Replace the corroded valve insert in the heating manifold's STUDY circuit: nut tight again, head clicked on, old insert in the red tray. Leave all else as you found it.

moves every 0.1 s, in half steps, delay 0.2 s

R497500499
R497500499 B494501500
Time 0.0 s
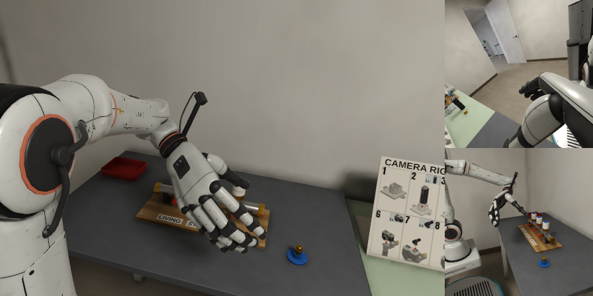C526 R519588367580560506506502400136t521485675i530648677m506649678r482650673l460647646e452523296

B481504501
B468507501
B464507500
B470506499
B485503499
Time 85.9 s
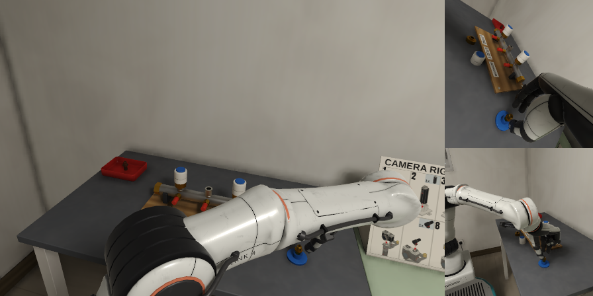C526 R561627386505599514456489589027t521542677i534591678m509591678r486557594l470555585e485558298

R497500499
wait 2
R498516501t500501500i500499500m500498500
R499532503t500503499i500499500m500499499
R498538501t501508498i500497499m500497499r500501498l500500498
R497532499t500502500i500501500m500499500r500500501l500500499
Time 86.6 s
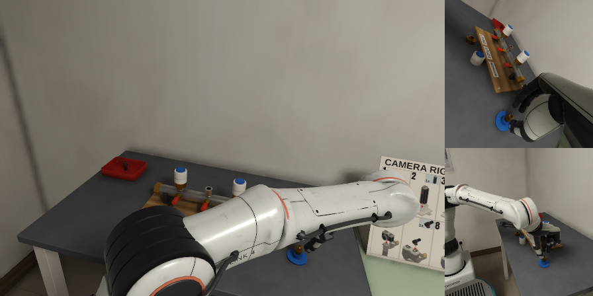C526 R560628386505599514456490589027t521542677i534591678m509591678r486557594l470555585e485558298

R497520499t500505499i500498500m500498500r500500499l500500499
Rt500507498i499497499m500496499r500500496l501501497
Rt500497501i500499501m500501501r500500501l500500501
R499500496i500501501m500502501
Rt500492502m500501501
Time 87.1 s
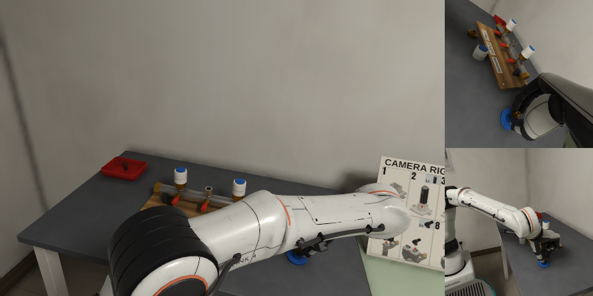C526 R560634387505599514456490589017t522549675i533588677m509587677r486557592l470556583e486559299

R499502498t500499500i500499500r500500501
R498502501t500506499i500497499m500497499r500500497l501500498
Rt500505500i500495500m500497500r499500500l501500500
R500500500t500504500i500495500m500495500
R499500498t500503500i500496500r500500501
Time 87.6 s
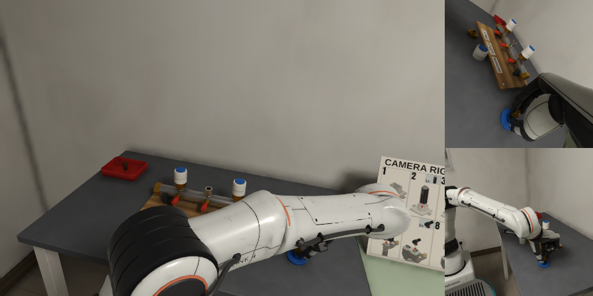C526 R560635387505599514456489589020t522545676i533588678m509587678r486557594l470555584e486559299

Rt500501500i500495500m500495500
Rt500499500i500495500m500495500
Ri500500499m500495500
Rt500504499i500499499m500500499
Rt500509498i499498499m500500499r500501497l500501497
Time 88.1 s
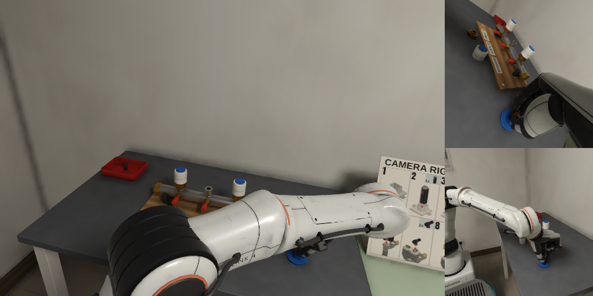C526 R560634387505599514456489589011t522548677i534582679m509581678r486557594l470555584e486559299

Rt500507498m500501499r500500496l501500496
Rr500500496l501500496
Rt500504499r500500496l501501496
Rr500501496l500501497
hold
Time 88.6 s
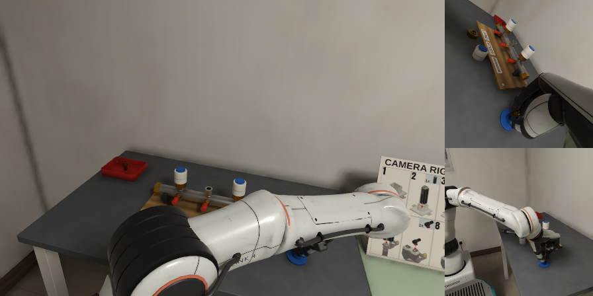C526 R560634387505599514456489589010t521550676i533582678m509581678r486557590l470556581e486559299

Rr499501497l500501498
Rr499501498
R499500498m500499500r499502498
R499498498l500500499
R499496498t501505499r500501498
R499496498i500496499m500498499
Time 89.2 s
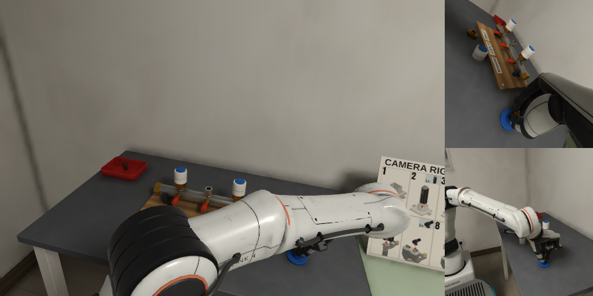C526 R560634387505599514456489589010t521550676i533581678m509581677r486558585l469558577e486559299

R499492498t501505499l501500499
R499490498
R499484498
R499480496t501506499r500501499
R499484496l500501499
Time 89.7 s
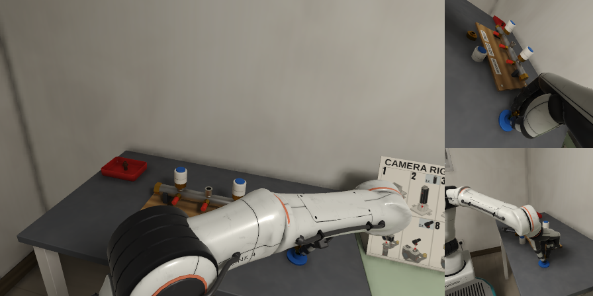C526 R560633387505599514456489589009t521550677i534581678m509580678r486559583l469558575e485558299

hold
hold
R496484501501500502500
R491466504501500504500
R478450511503500503500
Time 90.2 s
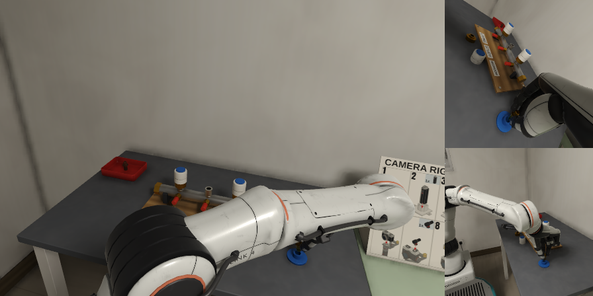C526 R560630387505599514456489589008t522551677i534581678m509580677r486560582l469559574e485558299

R465442520503500503500
R453440529504500505500
R448448533504500505500
R445454534506500504500
R440456538507500506500
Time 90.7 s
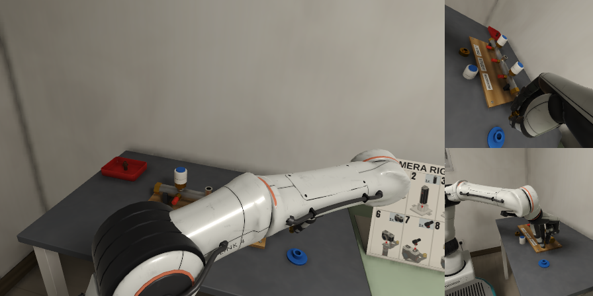C526 R553616392502599517456486589008t522551677i534581678m509580677r486560582l469559574e481557299

R440462538507500506500
R438466539506500504500
R434468541506502504500t501505498i499496498m500499500r500500499
R434472541506502504500
R434476541507500506500
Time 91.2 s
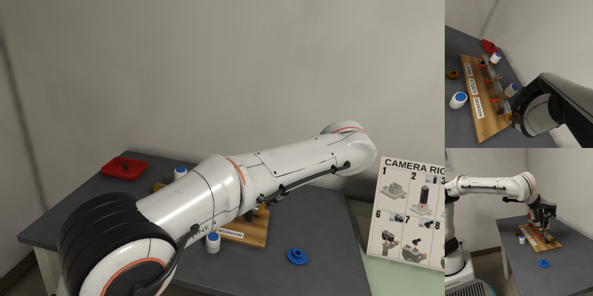C526 R536604404497598521457480588008t522551677i534581678m509580677r486560582l469559574e474554298

R435480543507500506500
R433486543506500504500
R431492544506500504500
R431500544507500506500t500505499i499498500m500498499
R433510543507500506500t500503499
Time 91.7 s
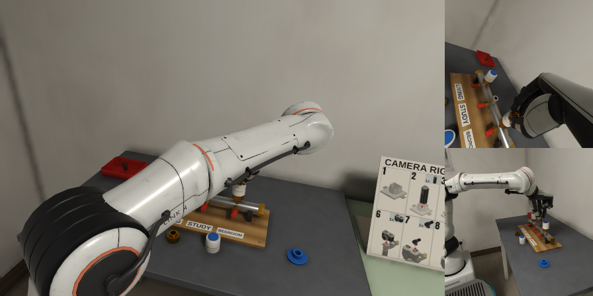C526 R518598416494597525459475588007t522552676i534580677m509580678r486560582l469559574e467552297

R438526539507500506500
R448540533506502504500t500503499i500497499m500497498
R464554523506502504500
R480556510506500504500
R494548502
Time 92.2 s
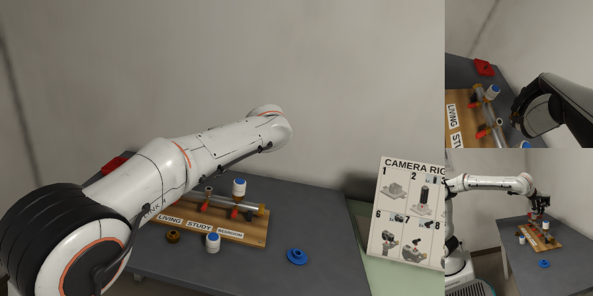C526 R500603428489595528461470587006t522553676i533579678m509580678r486560582l469559574e462551297

R499534498
R501516497
hold
hold
R500502496
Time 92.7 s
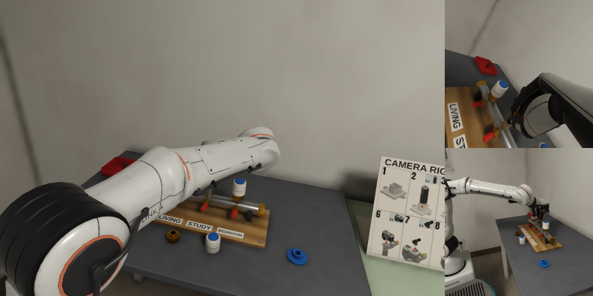C526 R497613430488594530461467586005t522553676i534579677m509580677r486560582l469559574e462551298

hold
R499500498497500497500
R499498503488500492500
R497498503480500486500
R495498504477500485500
R497498503485500489500
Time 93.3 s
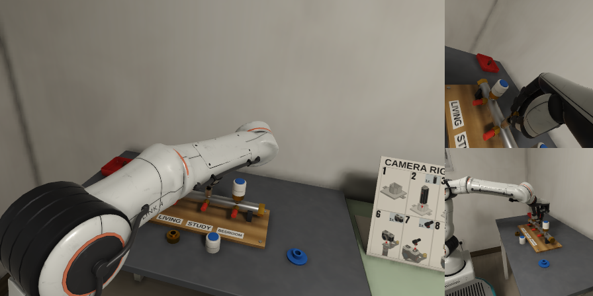C526 R497613430492597524460474588005t522553676i534579677m509580677r486560582l469559574e462551298

R500498500493500494500
hold
hold
hold
hold
hold
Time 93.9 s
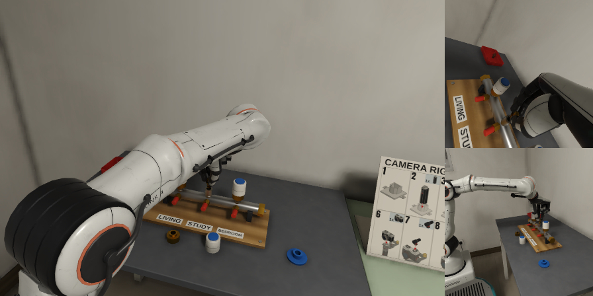C526 R497613431498599515459486590005t522553676i534579677m509580677r486560582l469559574e462552302

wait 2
R500504494
R499506492
hold
R500506500
R501508502
R501510502t501504500m500498500
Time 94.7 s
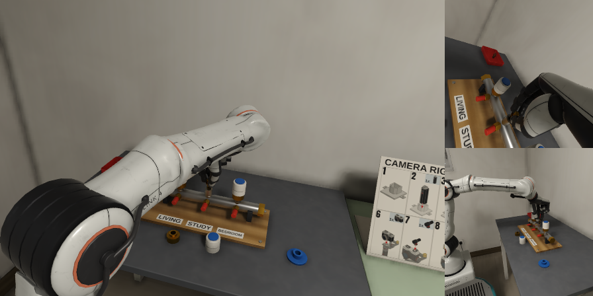C526 R497613430498599515459486590005t522553676i534579677m509580677r486560582l469559574e462552301

R500514500
R499518498
hold
hold
R500514500
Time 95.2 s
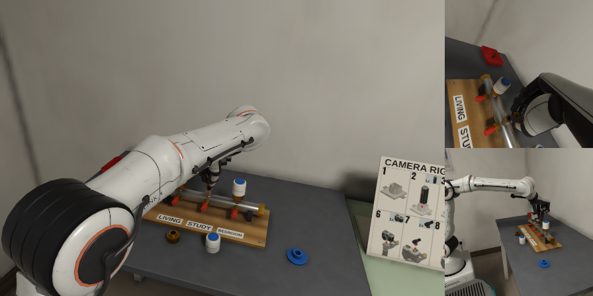C526 R497613430499599515459486590005t521552676i534578677m509579677r486560582l469559574e462552301

R500508500
R499504498
R499500498
hold
hold
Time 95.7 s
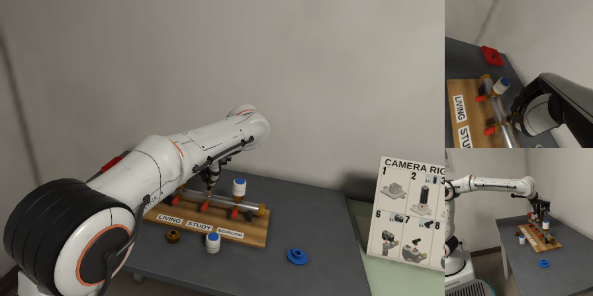C526 R497613431499599515459486590005t522552677i534578677m509580678r486560582l469559574e462552302

hold
R500500494
R501500491
hold
R500502496
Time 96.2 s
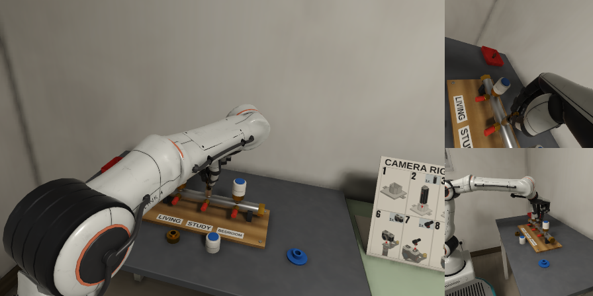C526 R497613430498599515458486590005t522553677i534578677m509580678r486560582l469559574e462552301

R499506498t502505498
R499506498
R499508498
R499510498
hold
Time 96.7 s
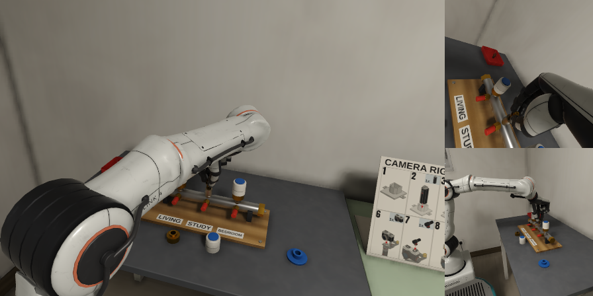C526 R497613430498599515459486590005t522553676i534578677m509580678r486560582l469559574e462552301

R500510496
hold
hold
R499504498
R499498498
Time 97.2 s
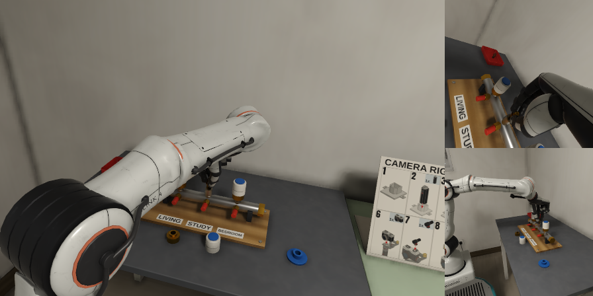C526 R497613430498599515459486590005t522553676i534578677m509580678r486560582l469559574e462552301

R501498497
R503498497
hold
hold
hold
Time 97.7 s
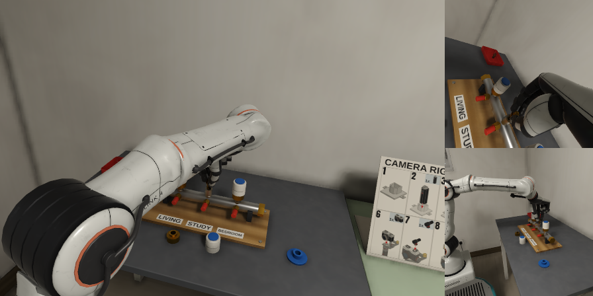C526 R497613430498599515459486590005t523553676i534579677m509580678r486560582l469559574e462552301

R501502497
R501504497
R501506497
R501506497
R500508496
R500510496
R501510497t500505499
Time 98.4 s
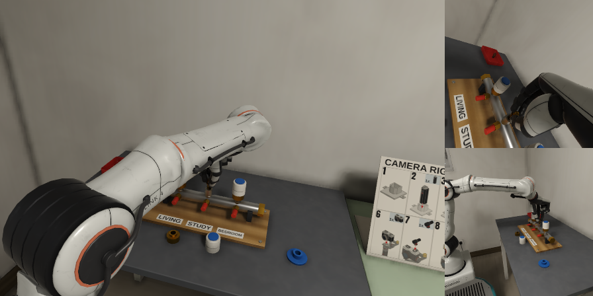C526 R497613430498599515459486590005t523553676i534579677m509580678r486560582l469559574e462552301

hold
hold
R501504497
R501498497
hold
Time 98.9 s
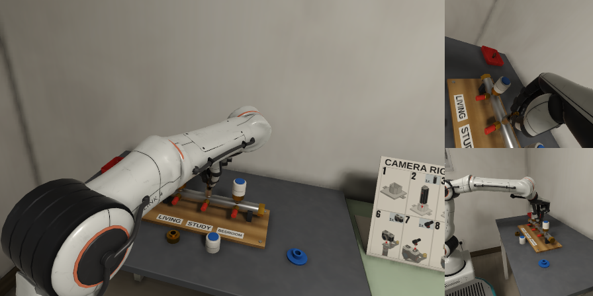C526 R497613430498599515459486590005t523553676i534579677m509579678r486560582l469559574e462552301

R499500496
R499502496
R499504496
R499504498
hold
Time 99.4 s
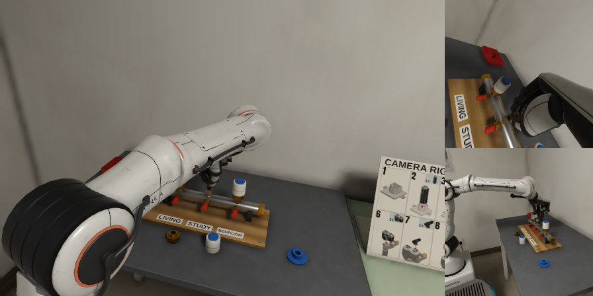C526 R497613430498599515459486590005t522553676i534579677m509580678r486560582l469559574e462552301

R499504498
R499506498
R499506498
hold
hold
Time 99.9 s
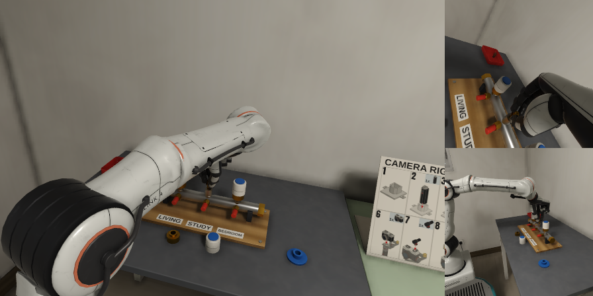C526 R497614430498599515459486590005t522553676i534579677m509580678r486560582l469559574e462552301

R501510497
R501520497
R501526497
R501522497
R499514498
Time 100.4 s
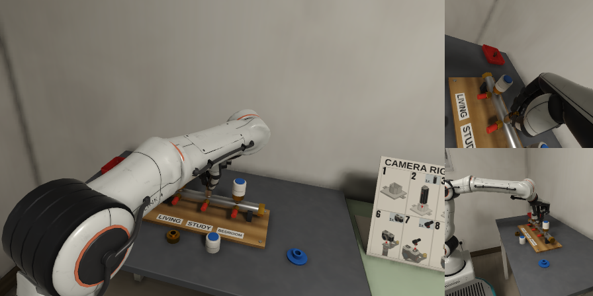C526 R497616430498599514459486590005t522553676i534579677m509580678r486560582l469559574e462552301

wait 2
R501508497t500502500i499498500m500499500
Rt501500500i500500501m500499500
Rt500499500i500501500m500501500
R499504498t500500499i500500499m500500499
R499490498t500499500i500500499m500501500
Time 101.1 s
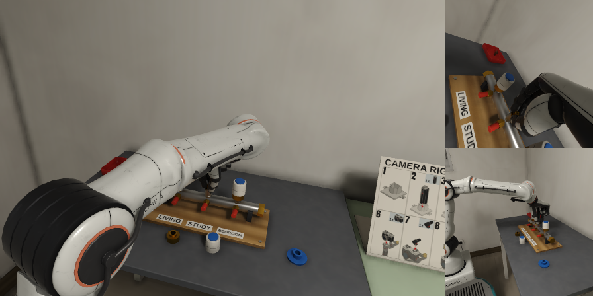C526 R497618430498599515459486590005t522553676i534579678m509580678r486560582l469559574e462552301

R498472494500498500500t500499500i500501500m500502500
R492464486500490500500t500492500i500508500m500509500r500499502l500499502
R486472475497482499500t500487501i500514501m500514500r500497504
R475488463495476498500t500482500i500518500m500517500r500496505l501497505
R464502447492472497500r500499508l501498505
